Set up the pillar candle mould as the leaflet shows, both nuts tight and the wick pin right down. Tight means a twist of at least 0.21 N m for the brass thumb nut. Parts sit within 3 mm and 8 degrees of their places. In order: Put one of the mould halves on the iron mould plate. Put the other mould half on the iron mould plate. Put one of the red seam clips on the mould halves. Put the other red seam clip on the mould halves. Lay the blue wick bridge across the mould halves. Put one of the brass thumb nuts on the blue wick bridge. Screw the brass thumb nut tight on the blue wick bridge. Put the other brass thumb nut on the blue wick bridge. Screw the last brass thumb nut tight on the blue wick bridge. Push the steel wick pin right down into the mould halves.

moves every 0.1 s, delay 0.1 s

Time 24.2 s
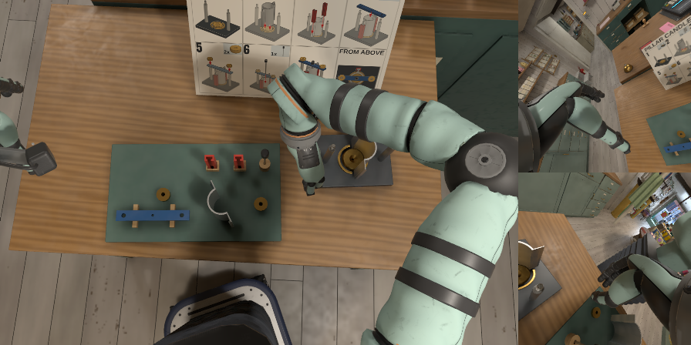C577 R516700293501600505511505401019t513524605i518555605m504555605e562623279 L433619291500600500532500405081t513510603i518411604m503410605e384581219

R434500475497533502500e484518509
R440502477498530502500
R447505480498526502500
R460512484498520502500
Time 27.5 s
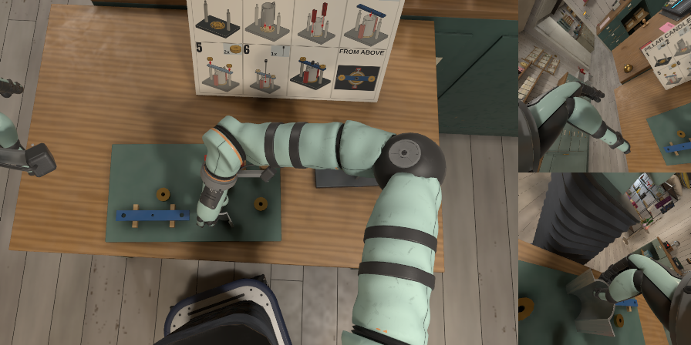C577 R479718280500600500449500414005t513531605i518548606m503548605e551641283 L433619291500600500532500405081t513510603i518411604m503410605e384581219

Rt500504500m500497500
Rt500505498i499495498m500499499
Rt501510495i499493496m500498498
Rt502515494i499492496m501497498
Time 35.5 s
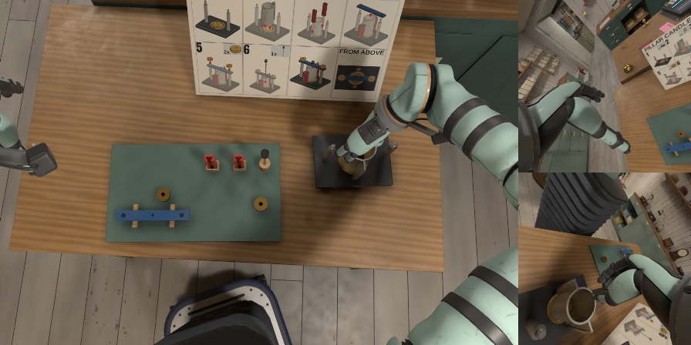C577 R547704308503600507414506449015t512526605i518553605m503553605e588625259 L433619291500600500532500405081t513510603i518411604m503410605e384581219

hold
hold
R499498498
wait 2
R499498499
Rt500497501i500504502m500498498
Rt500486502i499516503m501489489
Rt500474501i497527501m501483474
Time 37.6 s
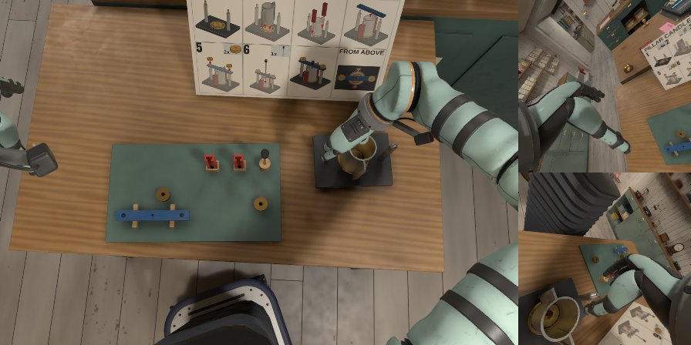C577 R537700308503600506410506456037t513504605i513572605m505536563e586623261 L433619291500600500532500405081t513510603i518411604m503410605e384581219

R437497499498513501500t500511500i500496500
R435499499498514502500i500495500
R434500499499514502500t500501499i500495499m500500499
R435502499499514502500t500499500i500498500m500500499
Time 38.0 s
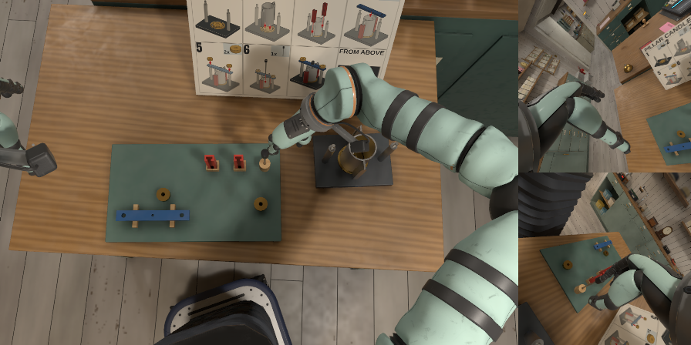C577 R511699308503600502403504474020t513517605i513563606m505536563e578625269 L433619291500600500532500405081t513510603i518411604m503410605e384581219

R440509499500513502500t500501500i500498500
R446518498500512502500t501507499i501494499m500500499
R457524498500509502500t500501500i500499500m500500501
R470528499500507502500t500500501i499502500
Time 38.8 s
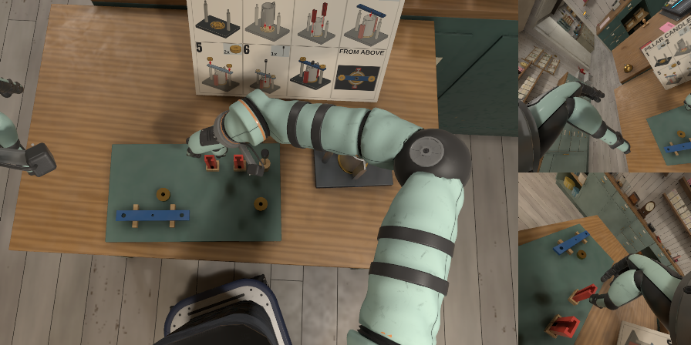C577 R475714309500600500400500500017t513519604i513560605m505536563e555634282 L433619291500600500532500405081t513510603i518411604m503410605e384581219

hold
hold
hold
hold
hold
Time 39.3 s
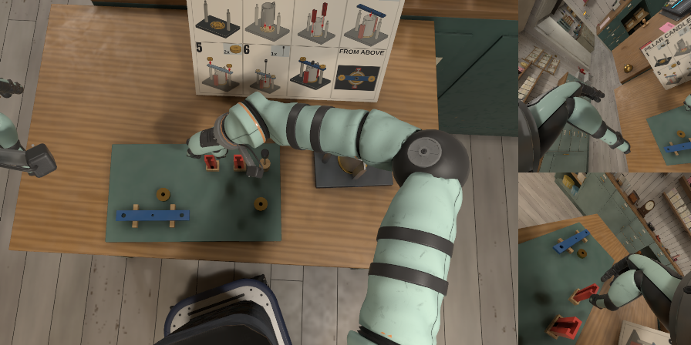C577 R475715309500600500400500500017t513518604i513560605m505536563e555634282 L433619291500600500532500405081t513510603i518411604m503410605e384580219

hold
R501498499
hold
hold
hold
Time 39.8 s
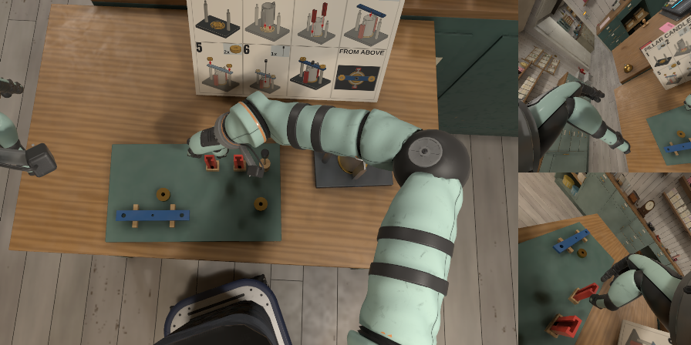C577 R476715309500600500400500500017t513518604i513560605m505536563e555634282 L433619291500600500532500405081t513510603i518411604m503410605e384580219

R499504499
R500508499
R500508498
R499507498
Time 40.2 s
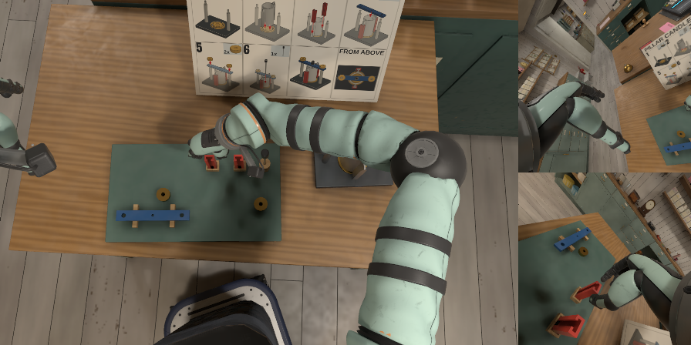C577 R476717309500600500400500501017t513518604i513560605m505536563e555636282 L433619291500600500532500405081t513510603i518411604m503410605e384580219

R500504499
R500502499
hold
hold
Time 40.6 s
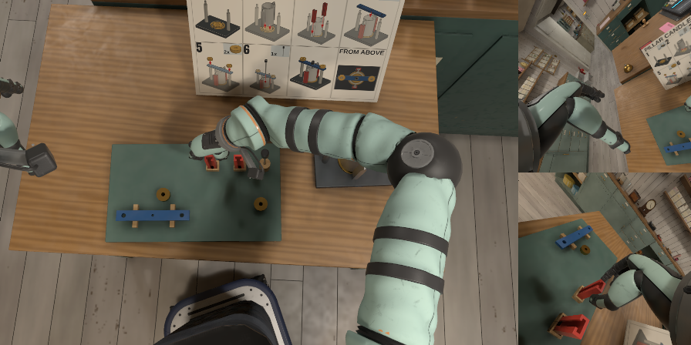C577 R475720309500600500400500500017t513518604i513560605m505536563e554638282 L433619291500600500532500405081t513510603i518411604m503410605e384580219

Rt500502500i500497500
Rt500507500i500492500
Rt500502500i500497500
Rt500506499i501494498m500500499
Rt499502500i500496500m500501500
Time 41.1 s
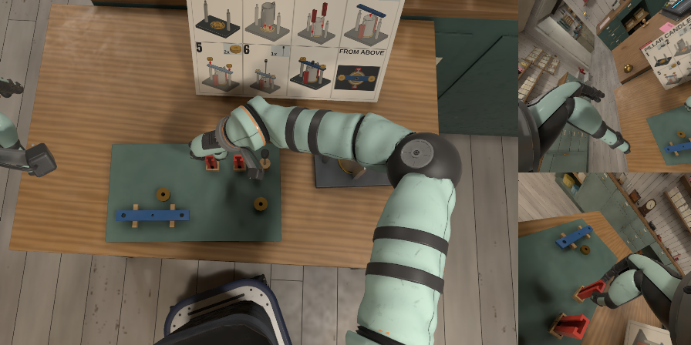C577 R476720309500600500400500500011t513522604i513556605m505536563e554638282 L433619291500600500532500405081t513510603i518411604m503410605e384580219

Rt500502501m500501500
Rt500501500i500499500
Rt501508498i501493497m500500498
Rt501514495i502488495m500500497
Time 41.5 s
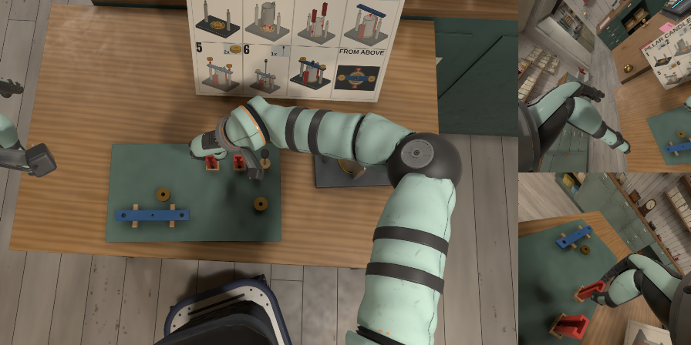C577 R476720309500600500400500500009t513524604i513553605m505537562e554638282 L433619291500600500532500405081t513510603i518411604m503410605e384580219

hold
Rt501515496i502487496m500500497
hold
Rm500500497
Rt501513496i502486495
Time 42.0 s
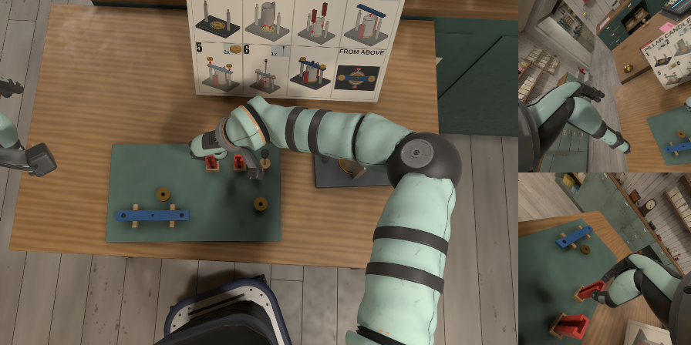C577 R476720309500600500400500500006t513526604i513553605m505537558e554638282 L433619291500600500532500405081t513510603i518411604m503410605e384580219

hold
Rm500500498
R500493499
R500484499
R503471498500496500500m500500498
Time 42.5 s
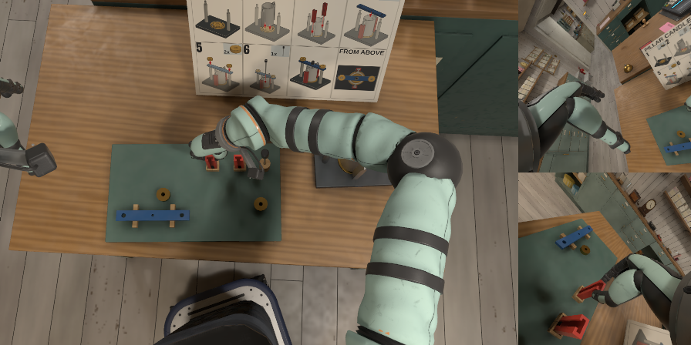C577 R476719309500600500400500501007t513526604i513553605m505537555e554637282 L433619291500600500532500405081t513510603i518411604m503410605e384580219

R507459497500490500500
R515448497500482500500
R522442497500473499500
R529448495499465499500
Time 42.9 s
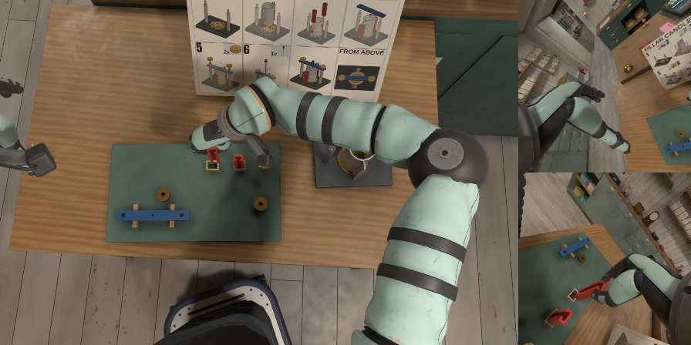C577 R481699308500600501402501480007t513526604i513553605m505537553e561627280 L433619291500600500532500405081t513510603i518411604m503410605e384580219

R534458495499459500500
R536472495499456500500
R536484495499456499500
R536492495499456499500
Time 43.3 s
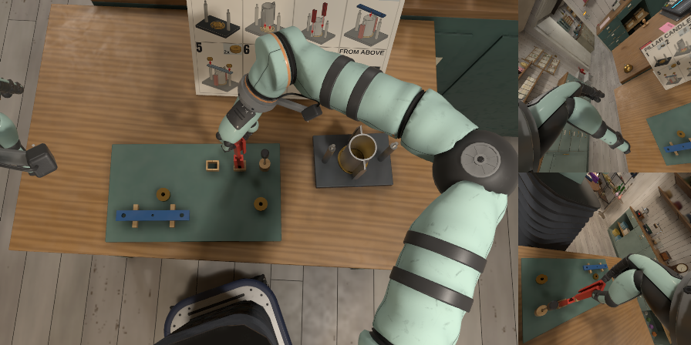C577 R496684307500600501432501427007t513526604i513553605m505537553e562621279 L433619291500600500532500405081t513510603i518411604m503410605e384580219

R536496494499456499500
R536498494499456498500
R536498494500456498500
R536498494500456499500
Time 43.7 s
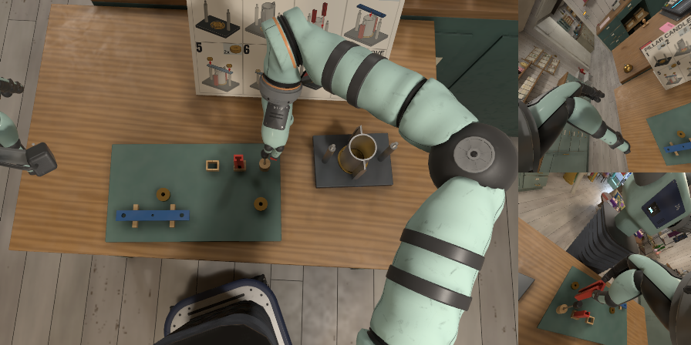C577 R510683305499600501483501401007t513526604i513553605m505537553e560618279 L433619291500600500532500405081t513510603i518411604m503410605e384580219

R537498494500456499500
R537498494500456498500
R536498495500456498500
R537498495500456498500
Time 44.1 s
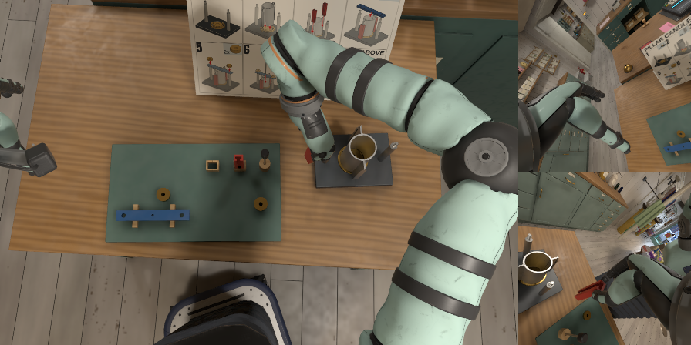C577 R527683303499600501547501412007t513526604i513553605m505537553e562611276 L433619291500600500532500405081t513510603i518411604m503410605e384580219

R537499494499456499500
R536500494499456499500
R534502495500459499500
R528509495500466499500
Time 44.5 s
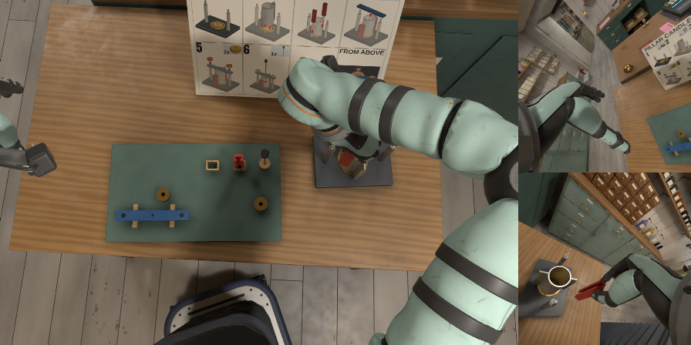C577 R543683301499600500592501460007t513526604i513553605m505537553e570604269 L433619291500600500532500405081t513510603i518411604m503410605e384580219

R521515496500473499500
R513515497500483499500
R506510498500491500500
R502504499
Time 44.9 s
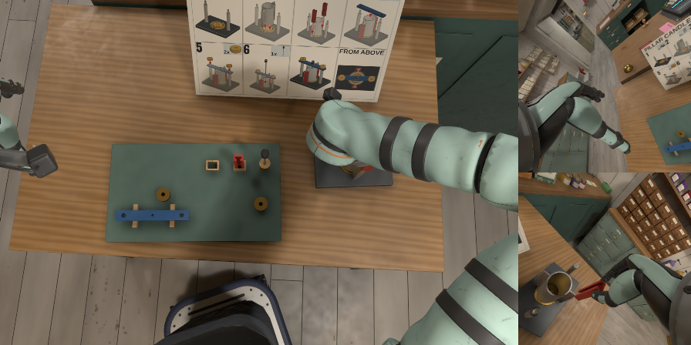C577 R553689300500600500600500500007t513526604i513553605m505537553e578605263 L433619291500600500532500405081t513510603i518411604m503410605e384581219

hold
hold
hold
R500498498
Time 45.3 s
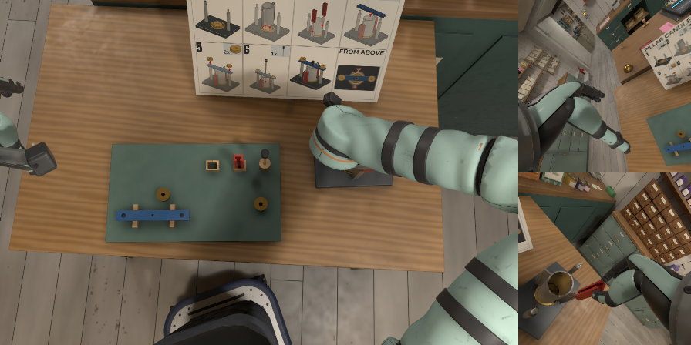C577 R553691300499600500600501503007t513526604i513553605m505537553e579605262 L433619291500600500532500405081t513510603i518411604m503410605e384580219

R500499498
R499501498501500500500
R498503498
R499503498
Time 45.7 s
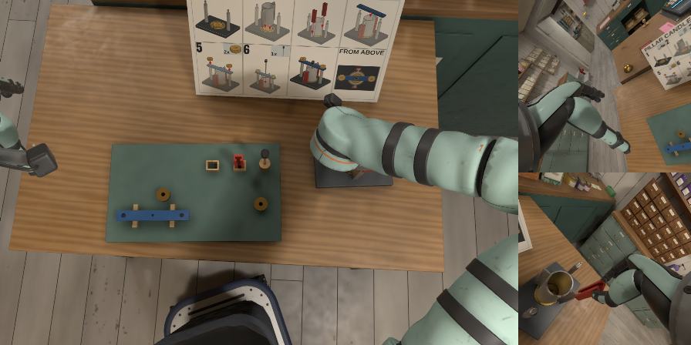C577 R554691300499600500600501503007t513526604i513553605m505537553e579605262 L433619291500600500532500405081t513510603i518411604m503410605e384580219

R499503499
R499502500
R499502500
R500502499
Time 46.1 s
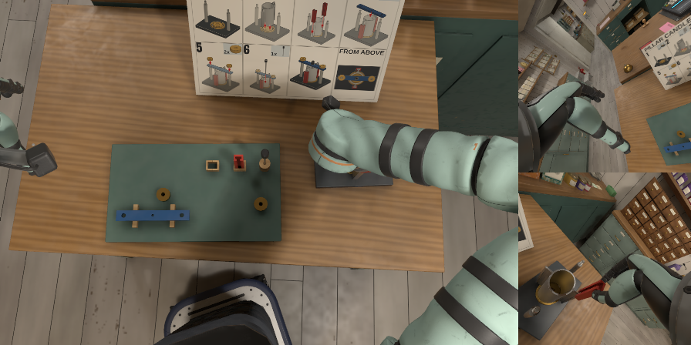C577 R553693300499600500600501503007t513526604i513553605m505537553e578606264 L433619291500600500532500405081t513510603i518411604m503410605e384580219

R500503499
R499503499
R499503499
R499504499
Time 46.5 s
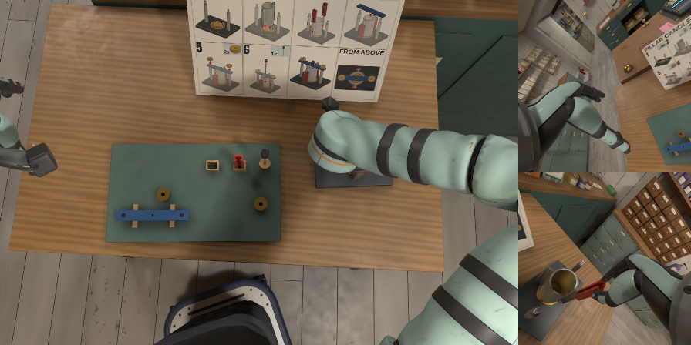C577 R553696300499600500600501503007t513526604i513553605m505537553e577608265 L433619291500600500532500405081t513510603i518411604m503410605e384580219

R500504498
R500502498
hold
R499498499
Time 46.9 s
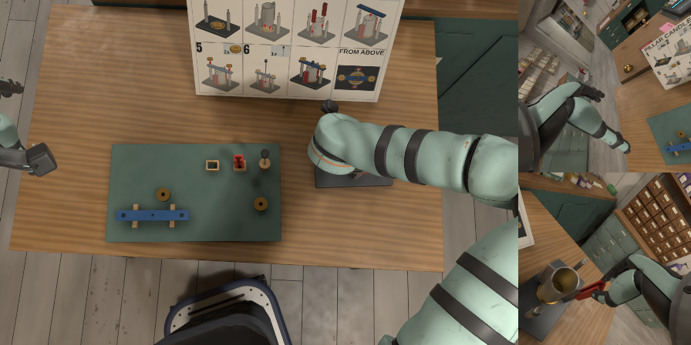C577 R553698300499600500600501503007t513526604i513553605m505537553e577608265 L433619291500600500532500405081t513510603i518411604m503410605e384580219

hold
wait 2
R500502499
R500507498
R499513498
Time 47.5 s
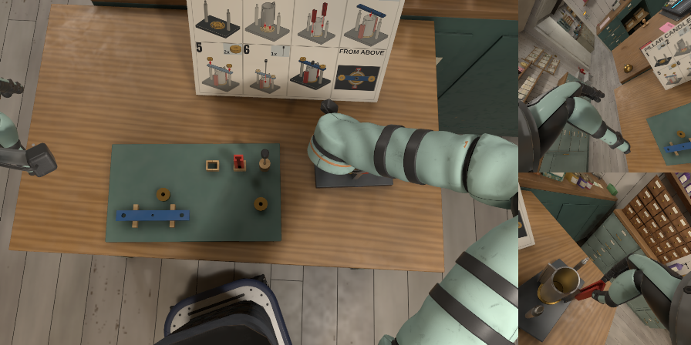C577 R553698300499600500600501503007t513526604i513553605m505537553e577609266 L433619291500600500532500405081t513510603i518411604m503410605e384580219

R499518499
R500523499
R500525499
R499523498
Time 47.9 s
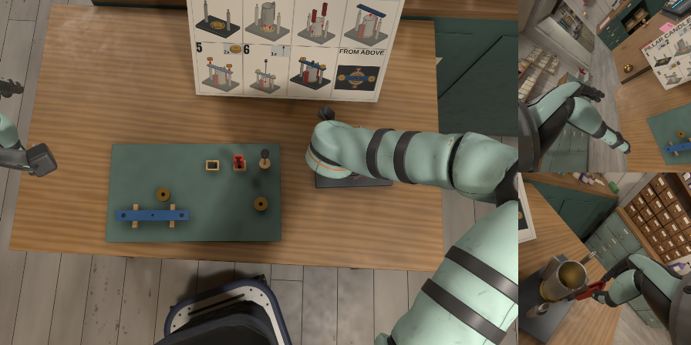C577 R553707300500600500600500503007t513526604i513553605m505537553e575613269 L433619291500600500532500405081t513510603i518411604m503410605e384580219

R499520498
R499515498
R500508499
R500503499
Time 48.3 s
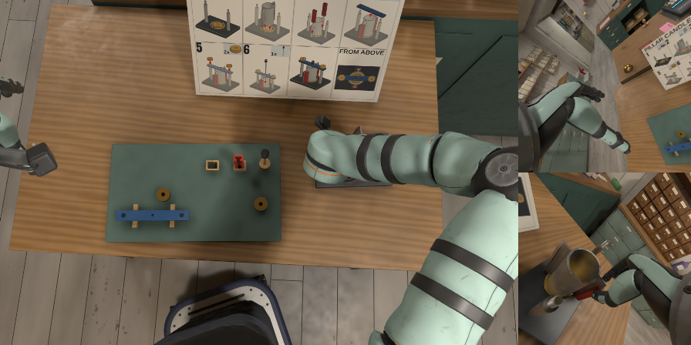C577 R553717300500600500600500503007t513526604i513553605m505537553e572619272 L433619291500600500532500405081t513510603i518411604m503410605e384580219

hold
hold
hold
R499499499500501500500t501510497i502489497
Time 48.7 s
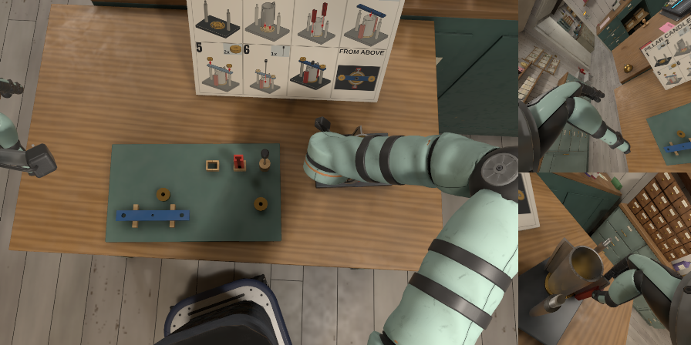C577 R553718300499600500600501503006t513526604i513553605m505537553e572620273 L433619291500600500532500405081t513510603i518411604m503410605e384580219

Rt500503499i500496499
Rt500499500i500501500
Rt500499500i500501500
Rt500498500i500502500
Rt500498500i500502500
Rt500498500i500502500
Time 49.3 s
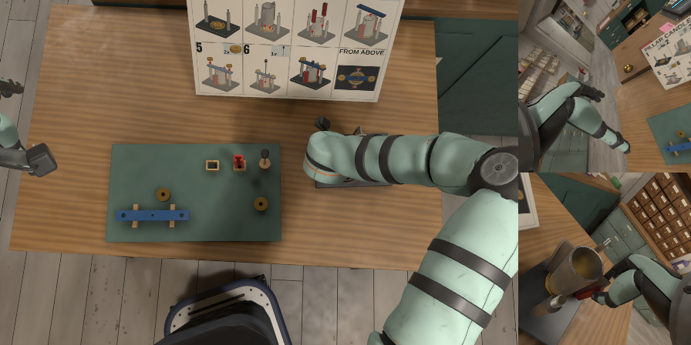C577 R553718300499600500600501502010t512524604i513555605m505537553e572620273 L433619291500600500532500405081t513510603i518411604m503410605e384580219

Rt500498500m500500502
Rt500498500i500501500m500499505
Ri500501500m500499506
Ri500501500m500498504
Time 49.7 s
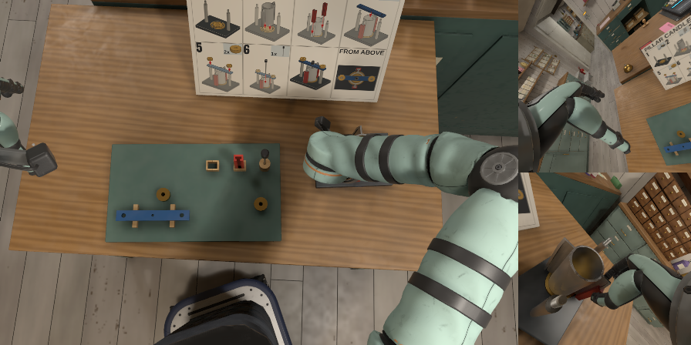C577 R553718300499600500600501502013t512522604i513557605m505537555e572620273 L433619291500600500532500405081t513510603i518411604m503410605e384580219

Rt500499500i500501500m500499503
Rm500500502
R500497498t500498500i500502500
R500492499m500501501
R499486499m500501501
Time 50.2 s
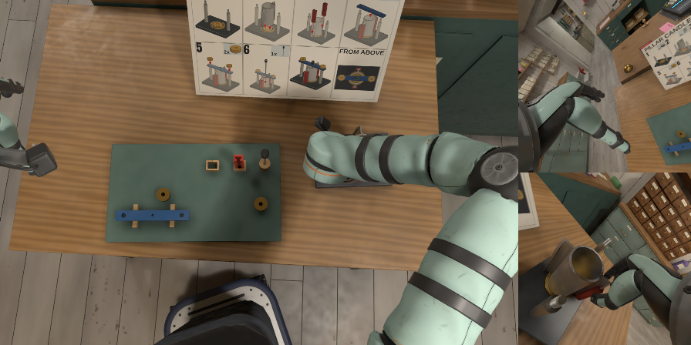C577 R553718300499600500600501502014t512520604i513559605m505536561e572620273 L433619291500600500532500405081t513510603i518411604m503410605e384580219

R499475499m500501501
R498465499
R490465499m500500501
R480471501
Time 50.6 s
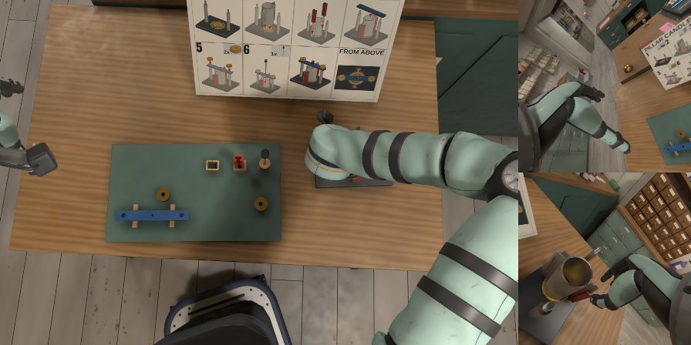C577 R553708300499600500600501502017t512519604i513560605m505537562e574614269 L433619291500600500532500405081t513510603i518411604m503410605e384580219

R466481503
R453490505500501499500
R441496507
R433498508
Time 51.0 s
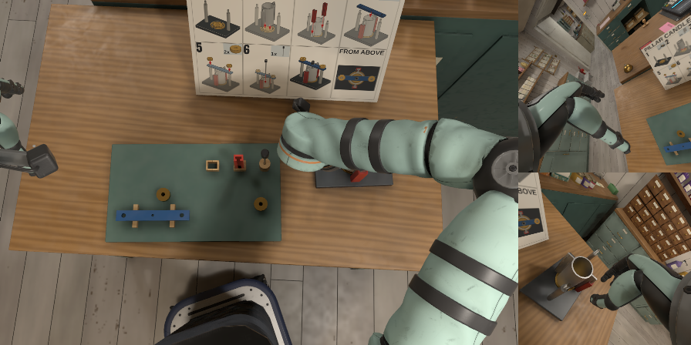C577 R536699303500600501600500501016t512519604i513560605m505536562e560611277 L433619291500600500532500405081t513510603i518411604m503410605e384581219

R431498507
R432498506500501500500
R439499505
R448501505
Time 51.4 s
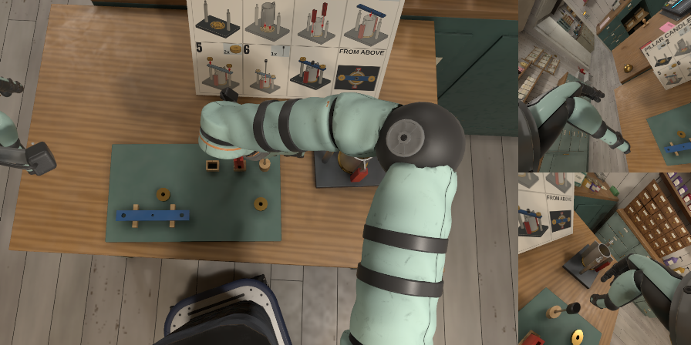C577 R506699307501600500600499500016t512519604i513560605m505536562e535615284 L433619291500600500532500405081t513510603i518411604m503410605e384580219

R462508504
R476517502
R489525501
R497529501
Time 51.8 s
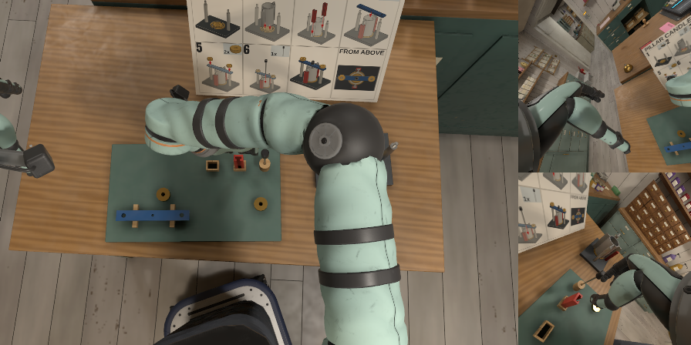C577 R491704308501600500600499500016t512519604i513560605m505536562e524620285 L433619291500600500532500405081t513510603i518411604m503410605e384580219

R501524500
R501515499
R501506498
hold
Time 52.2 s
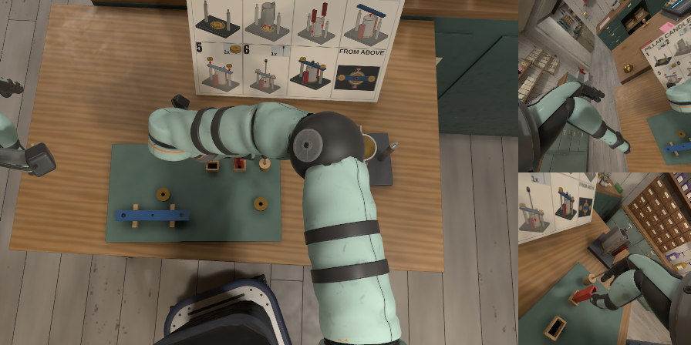C577 R490715309501600500600499500016t512519604i513560605m505536562e521628286 L433619291500600500532500405081t513510603i518411604m503410605e384580219

hold
hold
hold
R500503499
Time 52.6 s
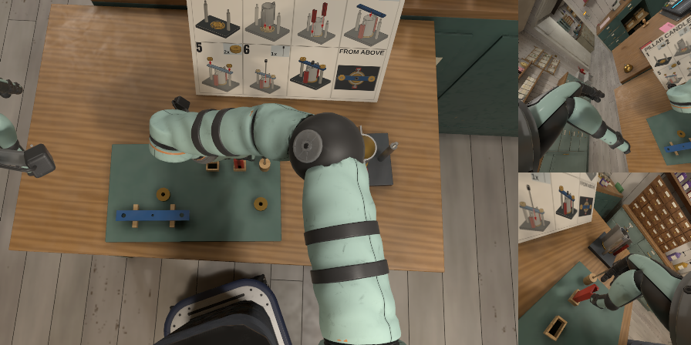C577 R491715309500600500600500500016t512519604i513560605m505536562e522628286 L433619291500600500532500405081t513510603i518411604m503410605e384580219

R500508499
R500508499
R500506499
R500504499
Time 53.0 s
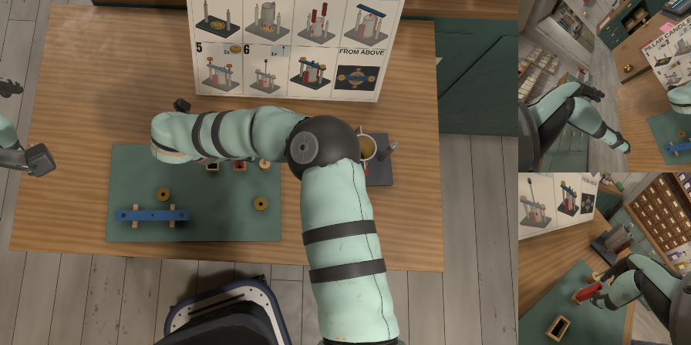C577 R490718309501600500600499500016t512519604i513560605m505536562e521631286 L433619291500600500532500405081t513510603i518411604m503410605e384580219

R501503499
hold
hold
Rt501502500i500498500
Rt501507500i500492500
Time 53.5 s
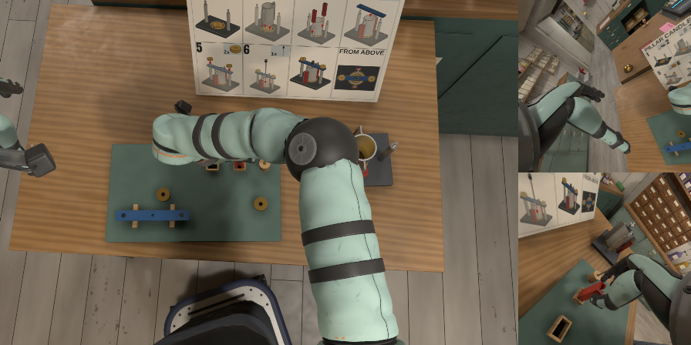C577 R491720309500600500600500500016t512519604i513560605m505536562e521632286 L433619291500600500532500405081t513510603i518411604m503410605e384580219

Rt500501500i500497500
Rt501506499i501494499m500500499
Rt500502500i500497500m499500500
Ri500497500
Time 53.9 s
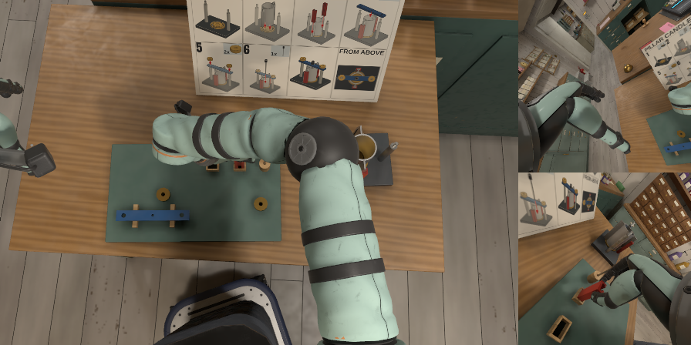C577 R491720309500600500600500500009t513524604i513554605m505536562e521632286 L433619291500600500532500405081t513510603i518411604m503410605e384580219

hold
Rt500508498i501492497m500500498
Rt501514496i502487495m501500497
Rt501514495
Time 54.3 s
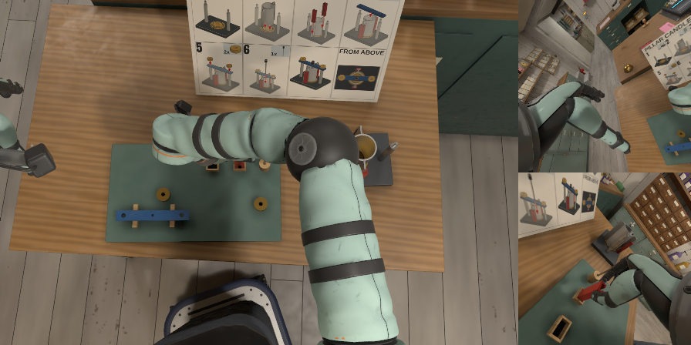C577 R491720309500600500600500500007t513525604i513552604m505536560e521632286 L433619291500600500532500405081t513510603i518411604m503410605e384580219

Rt502515495i502487496m500500497
hold
Rt501514496m500500497
Ri502486495
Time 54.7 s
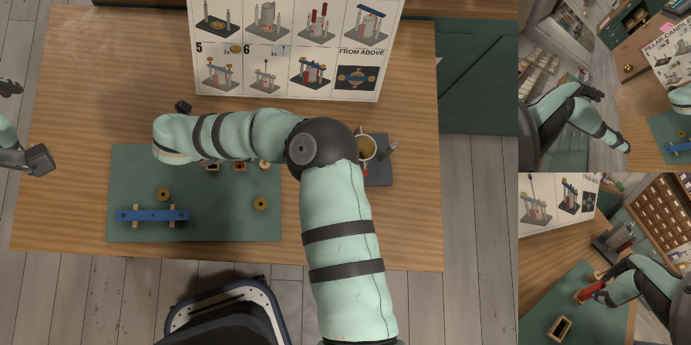C577 R491720309500600500600500500006t513526604i513553605m505536558e521632286 L433619291500600500532500405081t513510603i518411604m503410605e384580219

hold
R500498499m500500498
R500493499
R500486499e502496501
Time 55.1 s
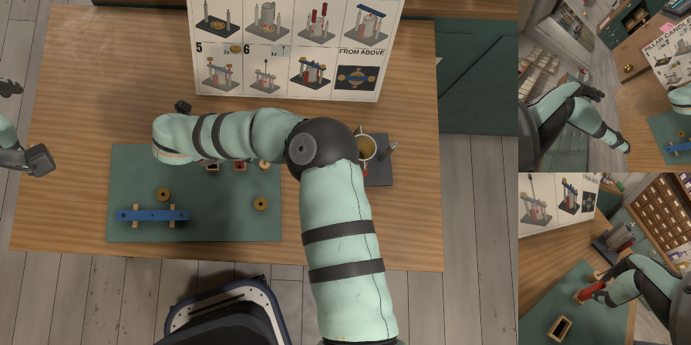C577 R491719309500600500600500500006t513525604i513552605m506536555e521631286 L433619291500600500532500405081t513510603i518411604m503410605e384580219

R500475499m500501498
R501463499
R501451498
R501445498
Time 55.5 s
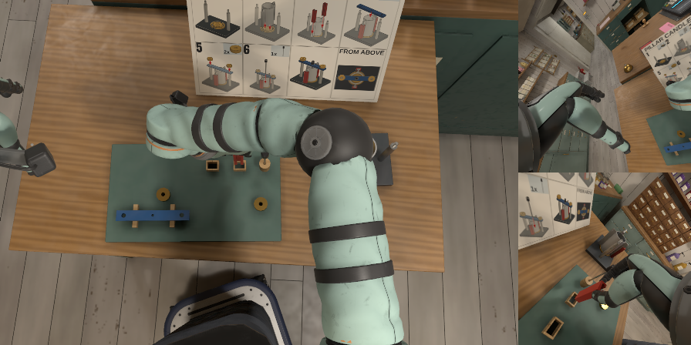C577 R491707309500600501600500500007t513525604i513552605m506537553e523625286 L433619291500600500532500405081t513510603i518411604m503410605e384581218

R504448500
R511457502
R523470504
R536481508500500499500
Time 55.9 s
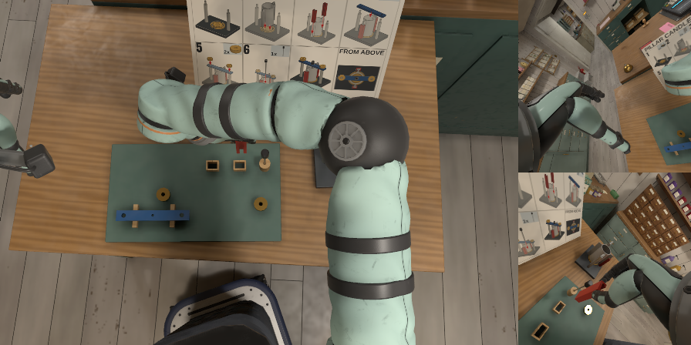C577 R494686309500600501600500500007t513525604i513552605m506537553e528609283 L433619291500600500532500405081t513510603i518411604m503410605e384581219

R550490512500499499500
R561496514
R565498514500499500500
R566499514
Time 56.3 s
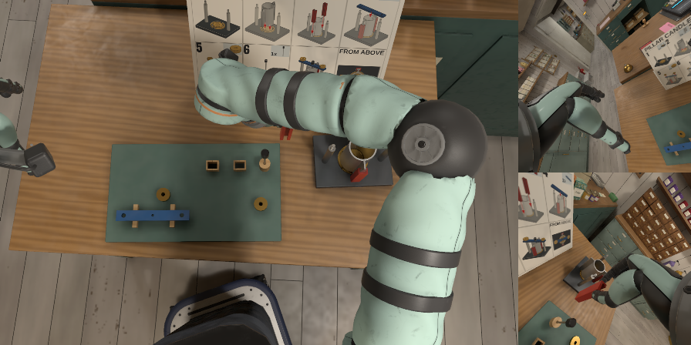C577 R517683315500600501600500501007t513525604i513552605m506537553e545604280 L433619291500600500532500405081t513510603i518411604m503410605e384581219

R564501514500499499500
R559503514500498499500
R547509511
R535515508
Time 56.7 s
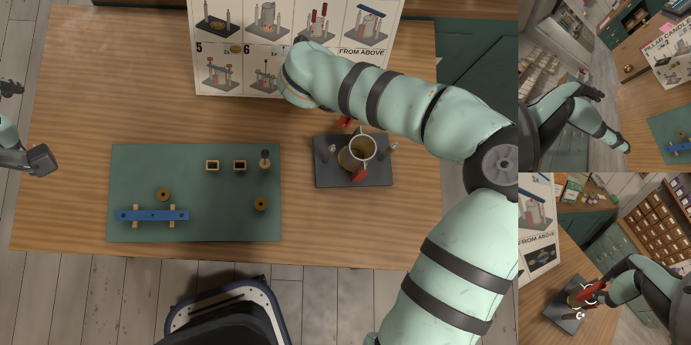C577 R545685321500600500600500503007t513525604i513552605m506537553e563604273 L433619291500600500532500405081t513510603i518411604m503410605e384581219

R520514504
R509509501
R503503500
hold
